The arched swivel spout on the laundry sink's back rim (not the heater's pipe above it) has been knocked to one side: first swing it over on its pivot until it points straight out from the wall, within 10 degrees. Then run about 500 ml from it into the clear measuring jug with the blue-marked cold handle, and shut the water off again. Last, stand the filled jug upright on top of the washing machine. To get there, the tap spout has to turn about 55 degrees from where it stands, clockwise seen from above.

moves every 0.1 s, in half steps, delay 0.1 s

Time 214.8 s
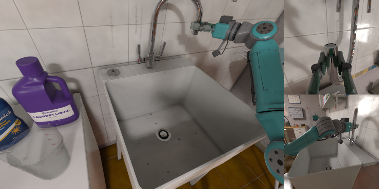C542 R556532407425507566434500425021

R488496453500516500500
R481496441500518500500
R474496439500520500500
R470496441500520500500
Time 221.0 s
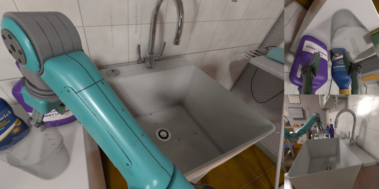C542 R439571305462592511463496407050

R480558508
R487556505501500497500
R496544501
R500530500
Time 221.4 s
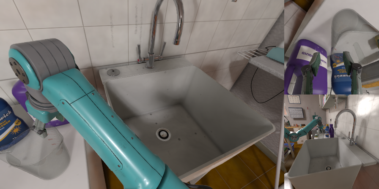C542 R435583307464593510464496407050

R502520499
R502508499
hold
hold
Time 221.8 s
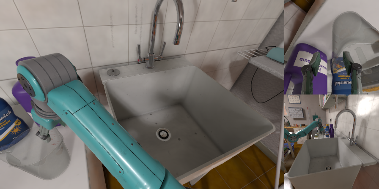C542 R435588307464593510464496407050

R502496499500500500460
R502498499500500500460
R502498499500500500460
hold
R502496499500500500462
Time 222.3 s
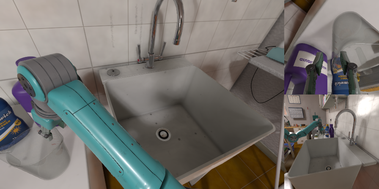C542 R435588307464593510464496407020

hold
hold
hold
R502492499
R502482499
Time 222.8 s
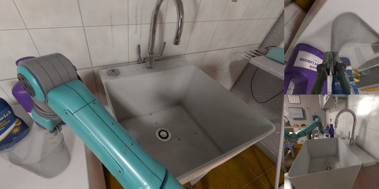C542 R435588307464593510464496407005

R501468497
R501458497
R500454500
R502460499498500501500
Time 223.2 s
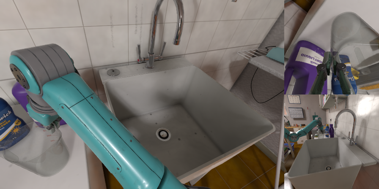C542 R435581307464593510464497407005

R502472499
R502486499
R502494499
R502496499
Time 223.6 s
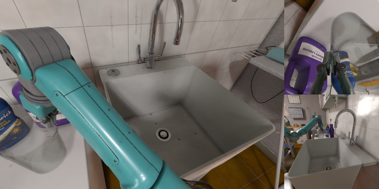C542 R435576307464593510464496407005

hold
R503484501
R505464502501500502500
R513444510
R526428522501500504500
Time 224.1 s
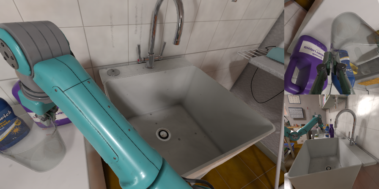C542 R435571308464593510464496407005

R540424536502502506500
R553430548503502507500
R563440557503502507500
R571452560505502507500
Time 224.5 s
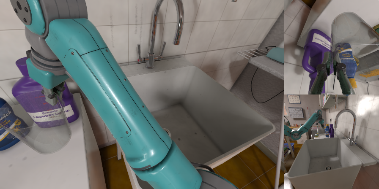C542 R445556317459591513463497407005

R577462560506502509500
R581470558506502509500
R584476555504502509500
R587484551503502507500
